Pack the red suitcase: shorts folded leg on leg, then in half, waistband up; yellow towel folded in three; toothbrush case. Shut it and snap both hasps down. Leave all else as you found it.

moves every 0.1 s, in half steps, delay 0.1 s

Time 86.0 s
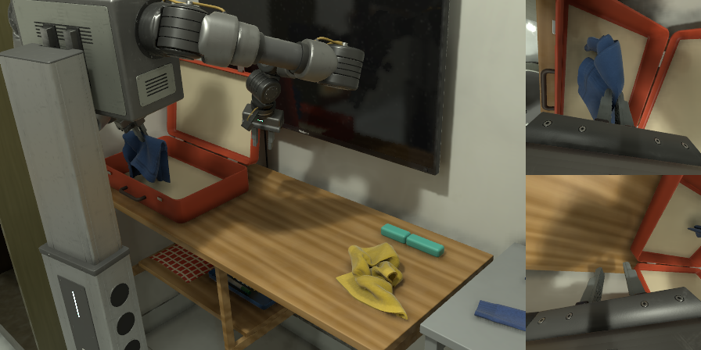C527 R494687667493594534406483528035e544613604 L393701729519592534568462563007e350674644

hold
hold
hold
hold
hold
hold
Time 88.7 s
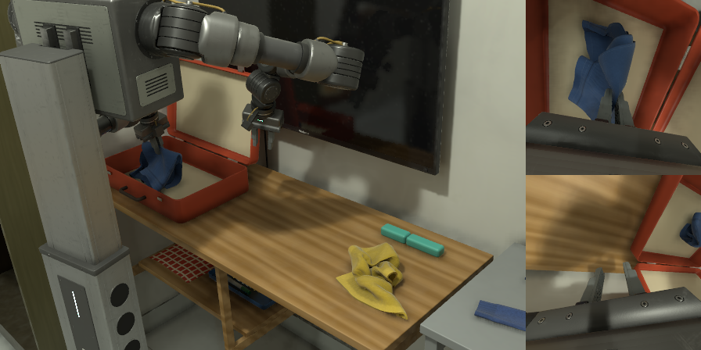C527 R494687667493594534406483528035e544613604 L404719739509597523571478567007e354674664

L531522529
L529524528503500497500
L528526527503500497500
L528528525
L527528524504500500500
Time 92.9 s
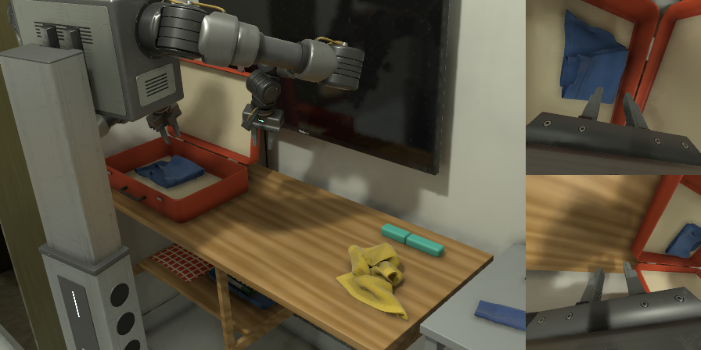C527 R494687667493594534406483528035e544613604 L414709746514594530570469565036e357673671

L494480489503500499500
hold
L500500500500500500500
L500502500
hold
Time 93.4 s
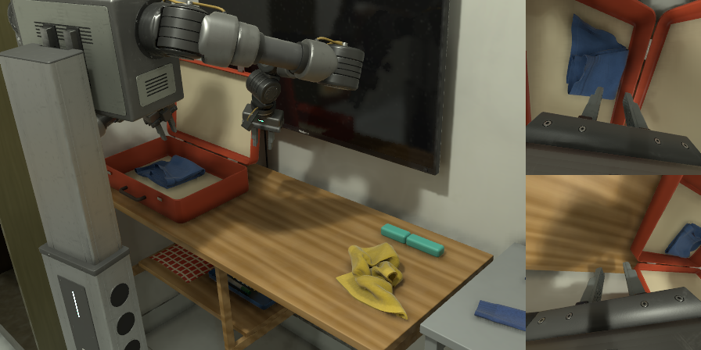C527 R494687667493594534406483528035e544613604 L412705743515594531569468565036e356673668

R500502500498496499525 L502500494500498500508
R498504504497490497500 L507502490498496499500
R499508506496484494500 L511502485497494497500
R501510509497480492500 L512504483495492496500
R501512509497478492500 L515502480495490496500
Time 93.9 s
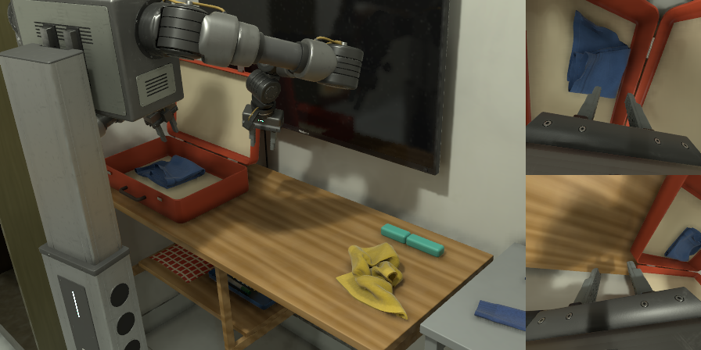C527 R494688668493594532404485523056e544613606 L413705742515594530568468566044e356673668

R501512509495476491500 L516504478494490498500
R501512509495476491500 L516504477495490496500
R501512509495474491500 L516504477493490495500
R501512509493472491500 L517504475493488495500
R500512511493472491500 L519502476493488495500
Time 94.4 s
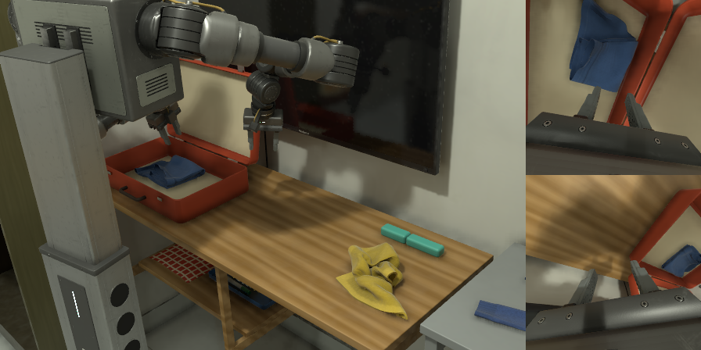C527 R494691670494596527400493503060e542613611 L417706736516595527560469574044e357674666

R502514512493470491500 L520504474493488495500e497500501
R502514512494470489500 L520504474493488495500e501500498
R500514511494468489500 L519506471493486495500e501500498
R500516511494468489500 L520504469492486494500
R501516513492468488500 L522506468492486494500
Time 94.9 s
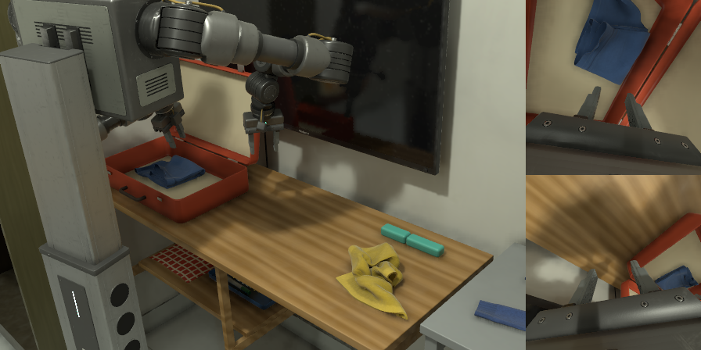C527 R494695672496598520402501478060e539613618 L422707730517596524551471581044e357674665

R503516514492466488500 L524504469492486494500
R503516514492466488500 L522506468493486495500
R501516513492464488500 L522506468492484494500
R501516513492466488500 L522506468492484494500
R501516513493464486500 L525504467492484494500
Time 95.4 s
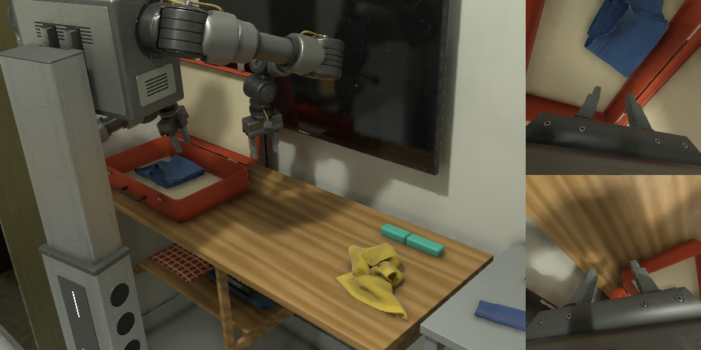C527 R494698676501599514413507452060e534612626 L427709723519596520539474588044e359674664

R503516514495464487500 L523504466492486494500
R503516514494464489500e479492534 L525504467492486494500
R503516514492466488500 L522506468492486494500
R503516514492464488500 L524506469493484495500
R500516515492464488500 L522506468493484495500
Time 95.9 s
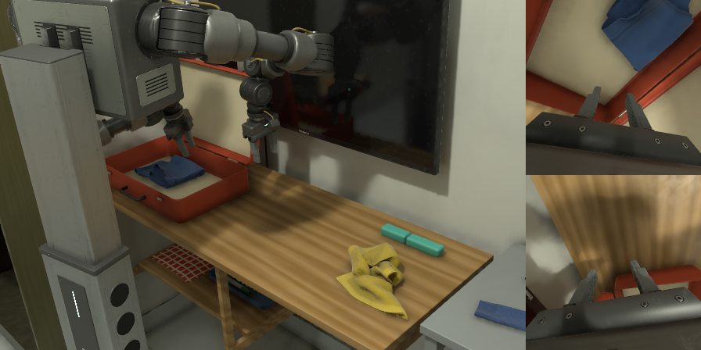C527 R495702679507599510429512431060e530611632 L432710716521596516528478593044e360674662

R501516513492466488500 L522504468492486494500
R503514514495466487500 L522504468492486494500
R503514514495466487500 L522504468492486494500
R503514514494466489500 L523504471493486495500
R501514513492468488500 L521504470493486495500
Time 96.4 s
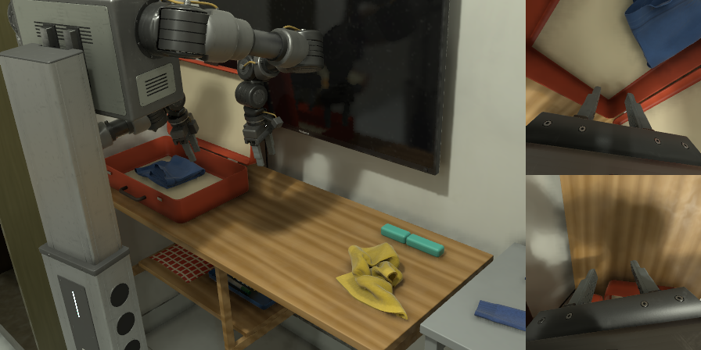C527 R495706682515599507455513412060e524612640 L438711708524596513515483598044e362674659

R503514514494470489500 L521504472493488495500
R503514514494470489500 L520504474493488495500
R503512514493472491500 L520504474493488495500
R502512512493472491500 L520502474493488495500
R502512512495474491500 L517502475493488495500
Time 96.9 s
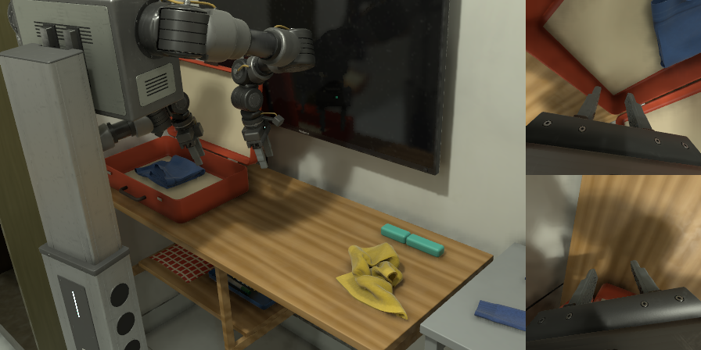C527 R496709686522597506479511403060e518612646 L443712702526596510504488599044e364674656

R502512510495474491500 L516502477493488495500
R502510510495476491500 L516504478495490496500
R500510511495476491500 L516504478495490496500
R500510511497478492500 L515504480495492496500
R500508511497480492500 L514502482495492496500
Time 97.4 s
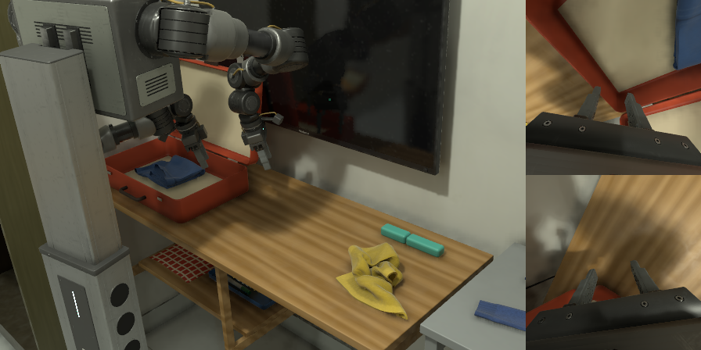C527 R496712688527596507500507400060e514612649 L447713696529595509495493600044e366674654

R501506507498484495500 L510502487496494498500
L506500492498496499500
hold
hold
hold
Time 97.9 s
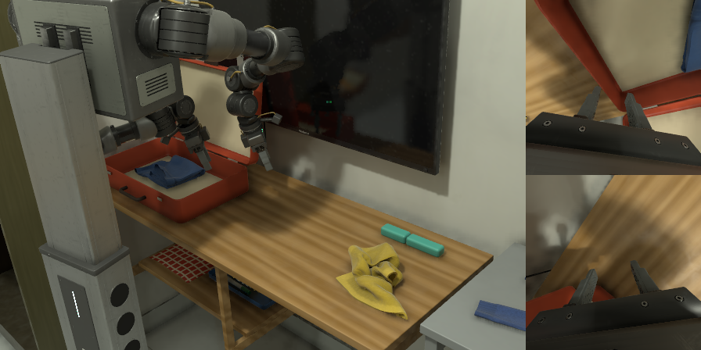C527 R496713689530595508509506401060e513612650 L449713694530595508491495599044e366674653

hold
B500500497
B500500491
B500500484
B500500477
R503500497 B500500470
B500500464
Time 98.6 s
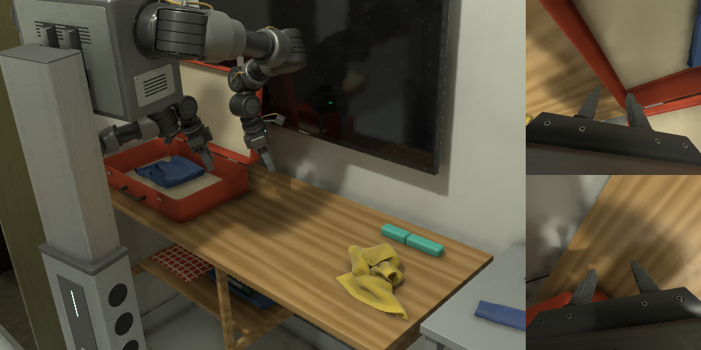C527 R501713684530595507504506400060e515612642 L453713692530595506496495600044e369674654

L501500498 B500500458
B500500453
B500500446
B500500440
B500500435
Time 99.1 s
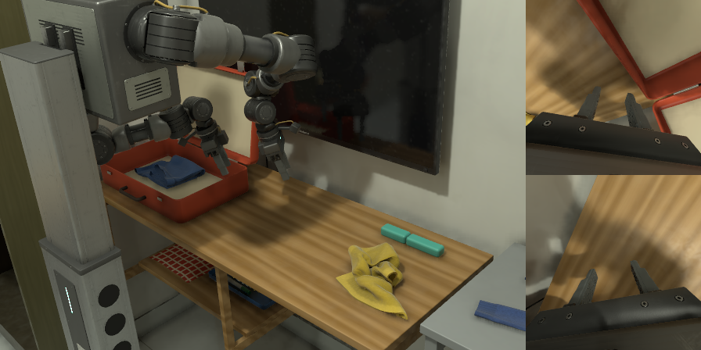C527 R513713666531595502488506401060e521612621 L467713681531595501512495599044e379674658

L501500498 B500500432
R499500497 B500500427
B500500423
R499500497498502499500 B500500419
B500500418
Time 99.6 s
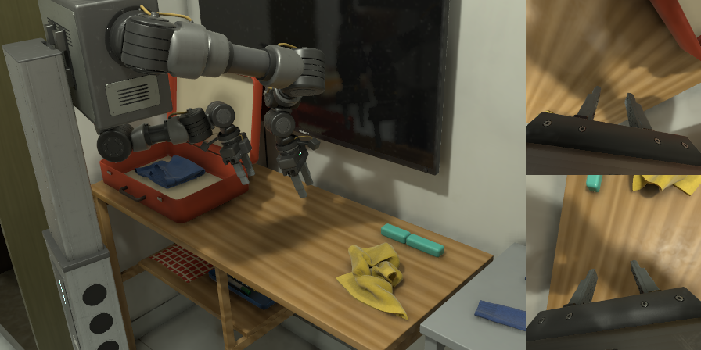C527 R525713634530595494463506407060e522612588 L485713660530595493537495593044e394674661

B500500414
R500498500 B500500412
B500500410
L501500498 B500500409
B500500409
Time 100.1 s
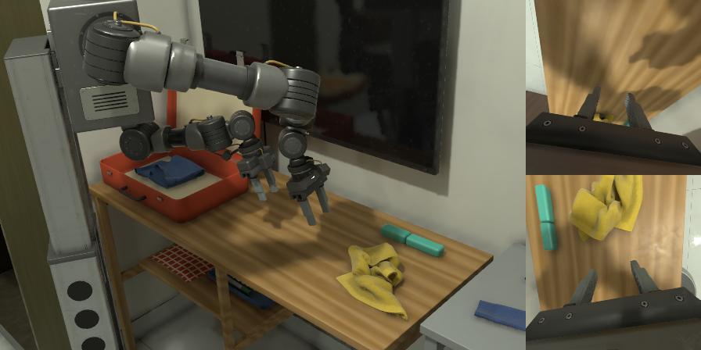C527 R529713593527595484436505424060e511612550 L498713630527595484564495577044e413674658

B500500410
B500500410
B500500410
B500500412
B500500414
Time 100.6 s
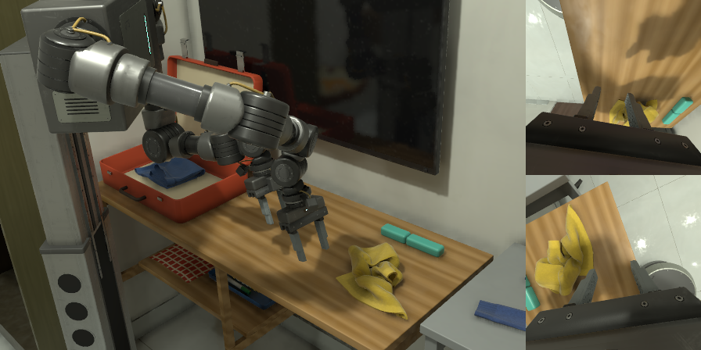C527 R520713551520595476415505448060e489612516 L502713596520595477585495553044e430674650

B500500417
B500500420
B500500423
L499498502 B500500428
B500500433
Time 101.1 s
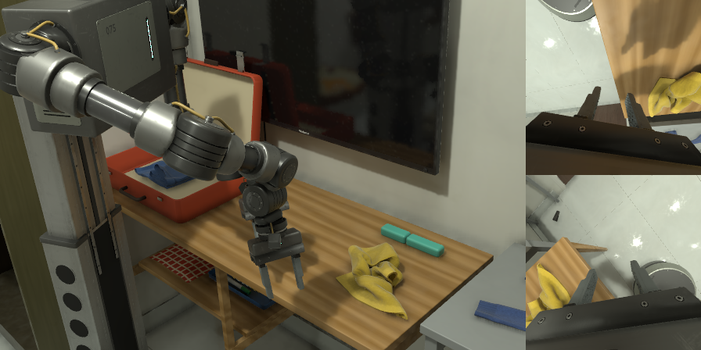C527 R500713518513595472404505474060e462612494 L496713566513595472596495527044e442674639

B500500436
B500500442
B500500447
R501500503 B500500453
L501500503 B500500459
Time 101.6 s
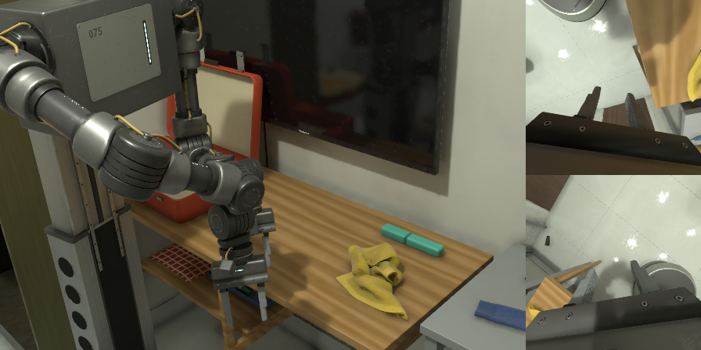C527 R480713498507595470400505495060e438612483 L486713546507595470600495506044e449674629

B500500466
B500500472
R502500501500498500500 B500500478
B500500485
R502500501 L502500501 B500500492
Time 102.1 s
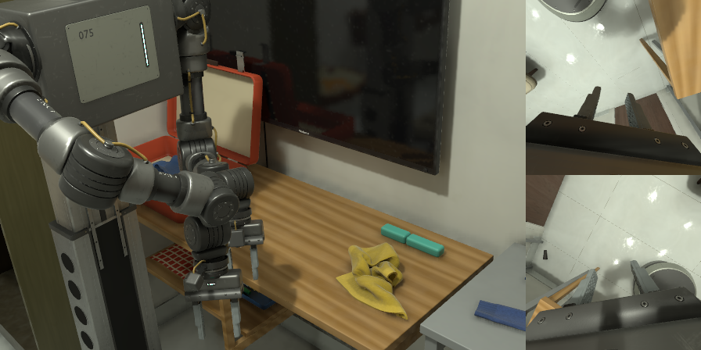C527 R469713490503595469400505505060e427613480 L480713537504595469600495495044e451674624

B503500498
B513500500
B528500500
B542500500
R508506492 B554500500
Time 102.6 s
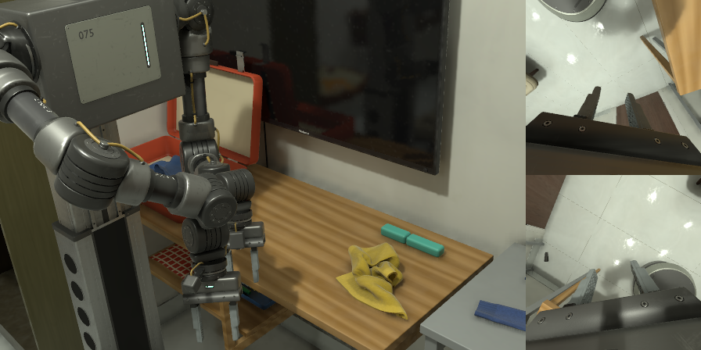C527 R471712487504595469400506506060e430613476 L483712534504595469600494494044e454674620

B561500500
B565500499
B563500499
B558500499
L497498503 B549500500
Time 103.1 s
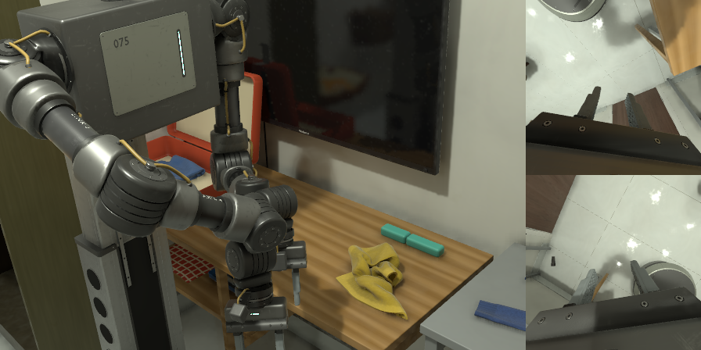C527 R496713462503595469400505506060e456612451 L508713509503595469600495494044e481674595

B538500500
B524500500
B510500501
B501500507
B498500517
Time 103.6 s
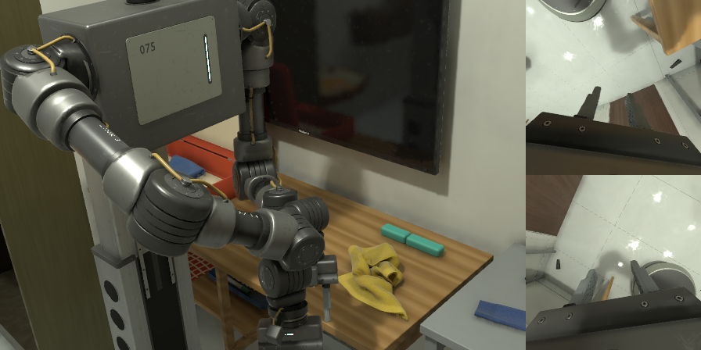C527 R506714453503595470400505506060e465612444 L518714499503595470600495494044e488674588

B499500529
R504502500 L504502500 B500500541
B500500551
L504502502 B500500559
R500498504 L498498504 B500500566
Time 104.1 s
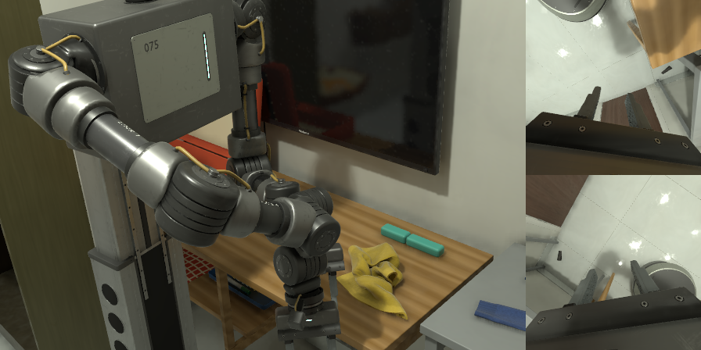C527 R520714463507595470400505493060e482613450 L525713511507595470600495507044e484674596

B500500573
B500500578
L502500501 B500500583
B500500584
B500500584
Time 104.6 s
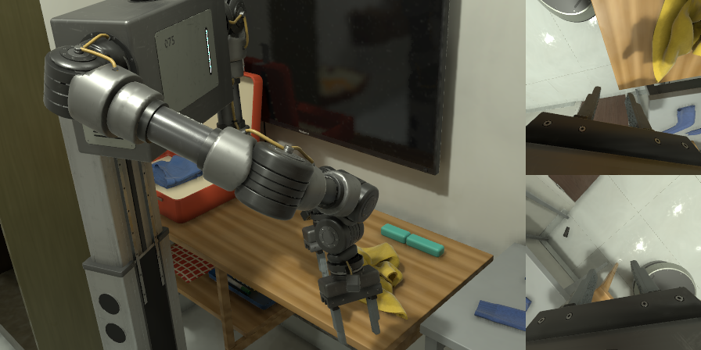C527 R544713491515595473406505466060e512613468 L536713539515595473594495534044e474674609

R499498502 B500500583
B500500581
B500500577
B500500572
B500500566
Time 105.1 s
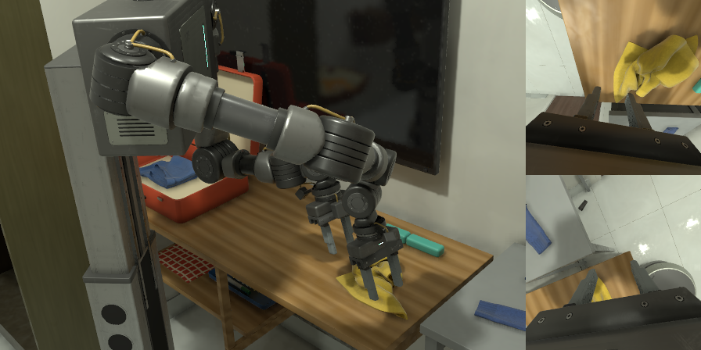C527 R561713525522595478419505441060e536613494 L540713569522595478581495559044e460674618

R499500497 B500500557
B500500546
L499500497 B500500537
R499500497 B500500526
B500500515
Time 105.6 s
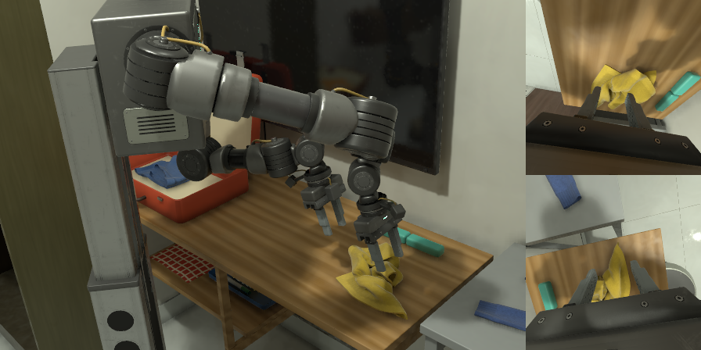C527 R566713548526595482431505428060e547613511 L537713587525595482569495572044e452674622

R500500496 L501500498
hold
hold
hold
hold
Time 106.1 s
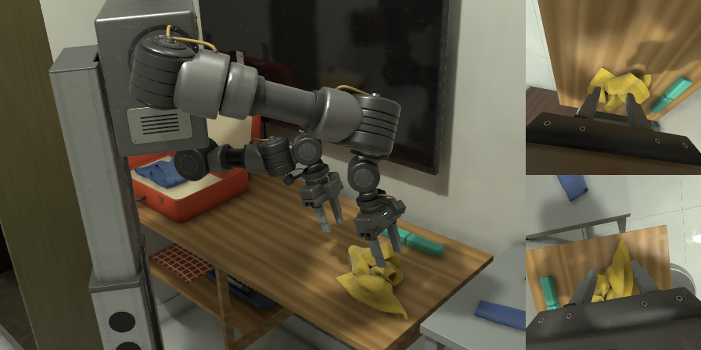C527 R566713550526595483432505427060e547613512 L537713589526595483568495573044e451674622

hold
hold
hold
hold
Le492500499
hold
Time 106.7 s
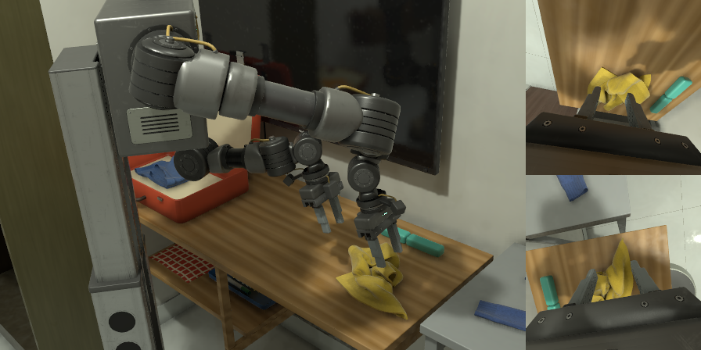C527 R566713550526595483432505427060e547613512 L537713589526595483568495573044e451674622

hold
R500506496500500500490 L500502496500502500493
R502512490 L500508489499506502500
R506522481497500501500 L502514481501512503500
R508528475 L504522476503516503500
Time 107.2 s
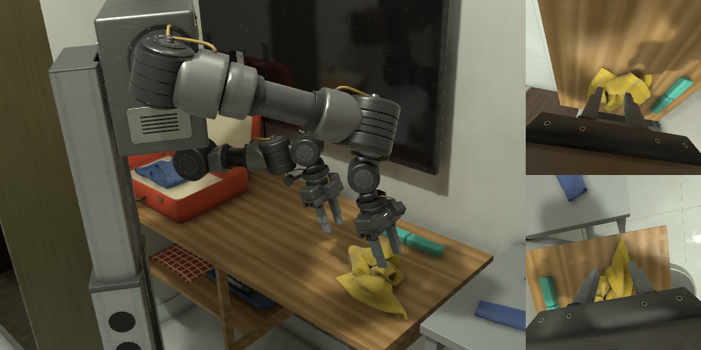C527 R566714549526595483432505427050e547614511 L537714588525595482569495572037e451673620

R509540469496500500500 L504530471505522504500e523496486
R510548467496500500500 L504540469504524506500e530496487
R509554469496500500500 L504548469501528507500e534494486
R507558473496502500500 L506554470501530507500e538492488
R505560478496502500500 L506560476503532508500e544492495
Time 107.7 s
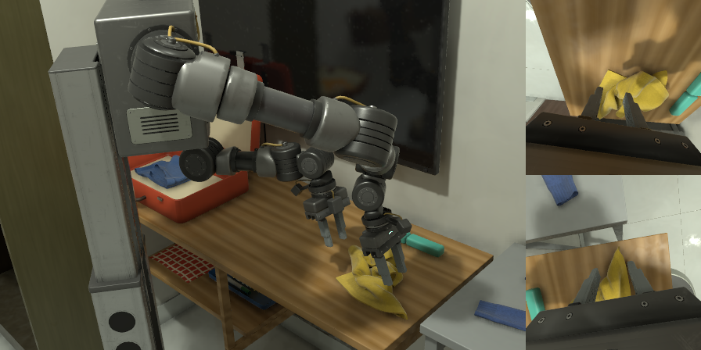C527 R568725542525595479432502427050e544620510 L538723581517597481582497557037e458672618

R503562484496500500500 L507564479503530508500e549492503
R502560490 L506564485502524505500e547492507
R501558498498500499500 L507562490502518505500
R500550500 L506558496501510503500
R499544502 L507552499
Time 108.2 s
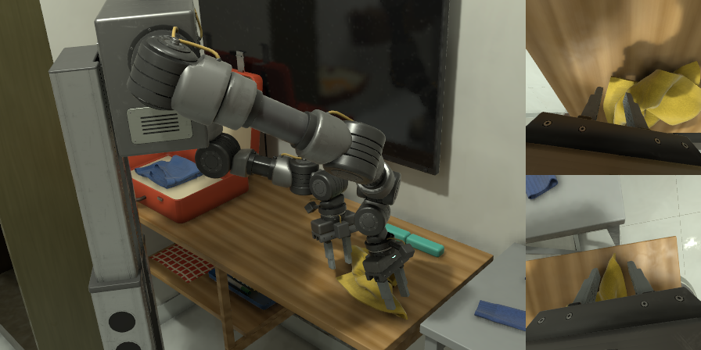C527 R569739539525594477432500427050e538629516 L540738577508598481592500540037e468670619

R500532500 L504542500
R499522502 L504528500
R500512500 L503516499
hold
L500504500
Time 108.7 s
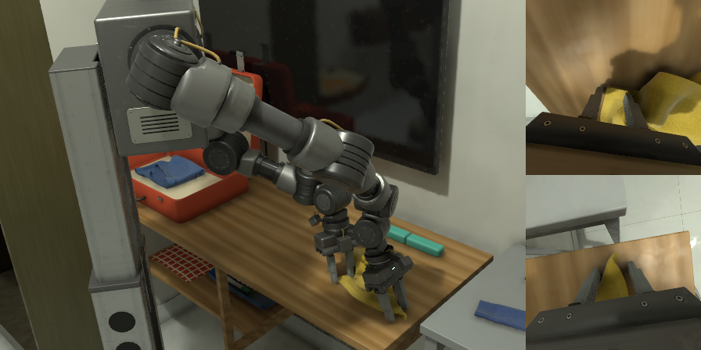C527 R569745539525594477432500427050e536633518 L541745577508598481592500539037e471669620

R500500500
hold
R500500500500500500497 L500504500500500500497
hold
hold
R501500498500500500497 L498504499501500503497
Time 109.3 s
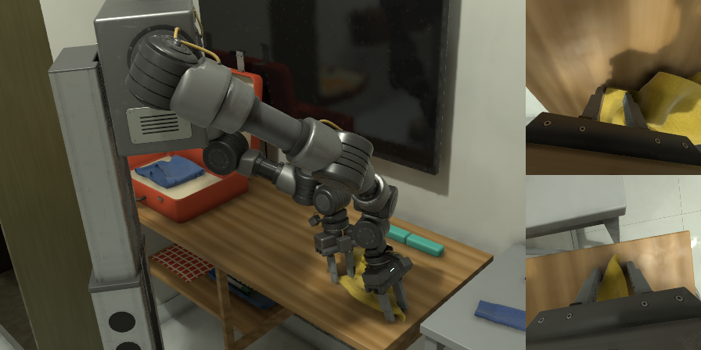C527 R569745539525594477432500427047e536633518 L541745577509598481592499539034e471670621

hold
R500498500500500500497 L498504499499500502497
hold
R502500501500500500497 L498504499499500502497
hold
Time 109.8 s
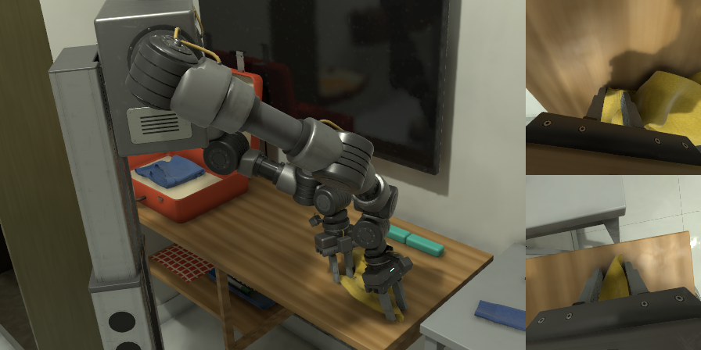C527 R569745539525594477432500427038e536633518 L541745577509598481592500539026e471669620

R500502500500500500497 L496504498499500502497
R500500500
R500500500500500500497 L496504498500500500497
hold
R500500500500500500497 L497504501499500502497
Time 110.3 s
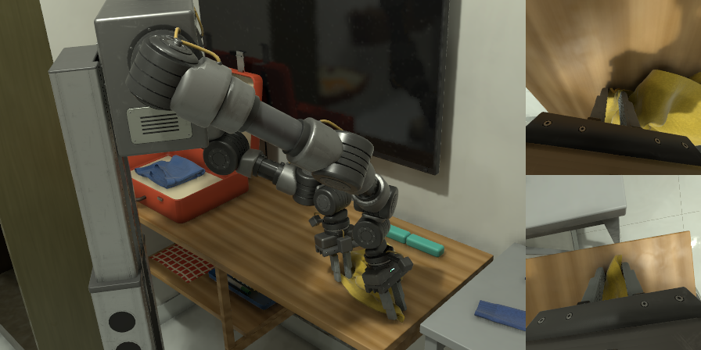C527 R569745539525594477432500427032e536633518 L541745577509598481592499539020e471669620

hold
R500500500500500500497 L498504499499500502497
hold
R500500500500500500497 L496504498502500501497
hold
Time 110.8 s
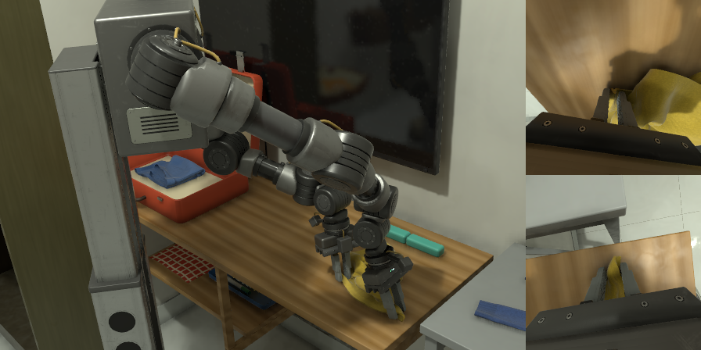C527 R569745539525594477432500427023e536633518 L541745577509598481592500540012e471669620

R500500500500500500497 L496504500499502502497
hold
R500500500500500500497 L497504501499500502497
hold
R500500500500500500497
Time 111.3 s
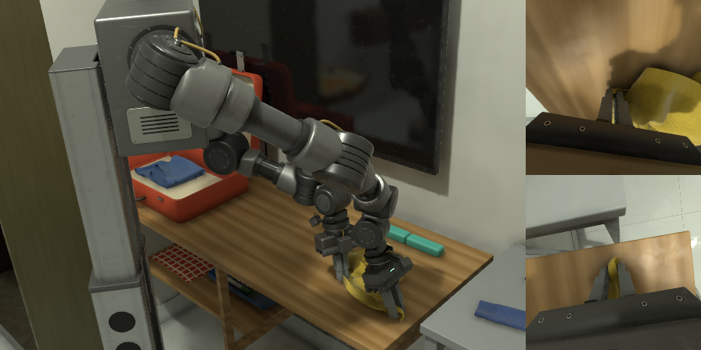C527 R569745539525594477432500427018e536633518 L541745577509598481592500539006e471669620

hold
R500500500500500500497
hold
R500500500500500500497
hold
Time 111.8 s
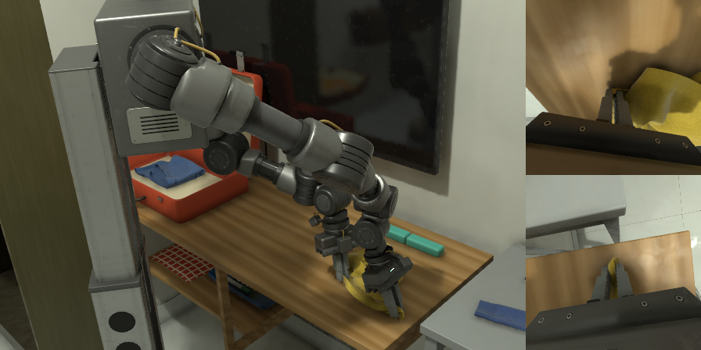C527 R569745539525594477432500427010e536633518 L541745577508598481592500539006e471669620

R500500500500500500497
hold
hold
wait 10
L498504499500500500490e506500507
Le517498520
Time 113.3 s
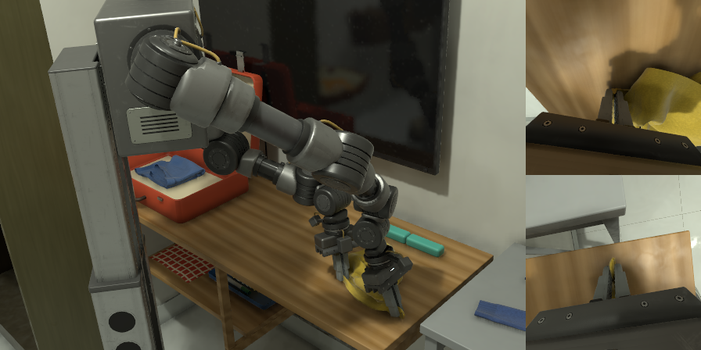C527 R569745539525594477432500427007e536633518 L541745577508598481592500539006e471669620

Le531494530
Le539490536
Le545486537
Le548484536
Le550480535
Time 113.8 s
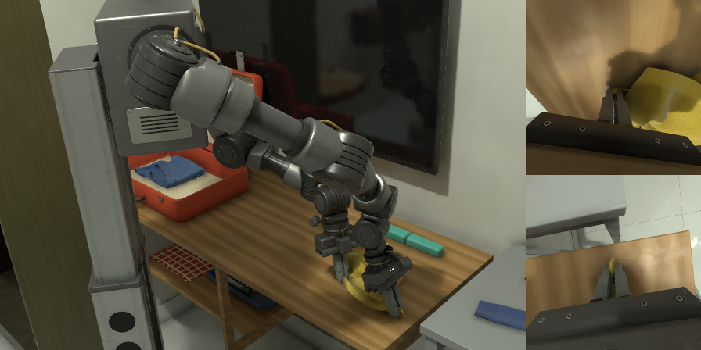C527 R569745539525594477432500427007e536633517 L541745577509598481592499539004e479667629

Le552478531
Le553474529
Le554472525
Le553468523
Le555468519
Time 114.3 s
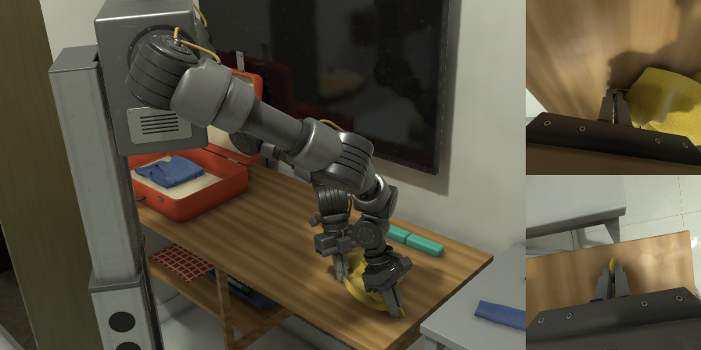C527 R569745539525594477432500427007e536633518 L541745577509598481592499539004e491661636

Le554466516
Le554464512
R503500499 Le551462507
Le550460504
Le550460500
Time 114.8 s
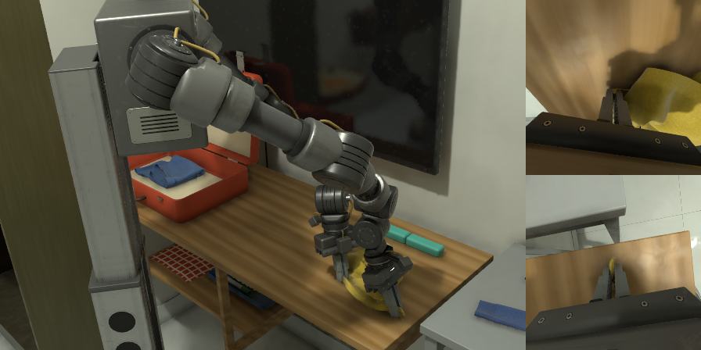C527 R569745539525594477432500427007e536633518 L541745577509598481592499539004e503653639

L497504501e549458497
Le547456492
Le544456488
R500496500 L499500502e538462488
R501488503 L498492504e527472498
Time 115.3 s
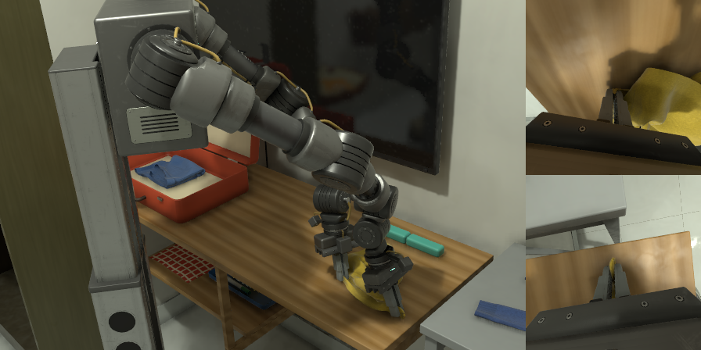C527 R569745539525594477432500427007e536633518 L541745577509598481592499539004e513643638

R503478503 L498482506e516482509
R502472505 L498472506e513486516
R501468507 L499468506e512486518
R499466508 L499466506e512486518
R501464507 L502464505e512484518
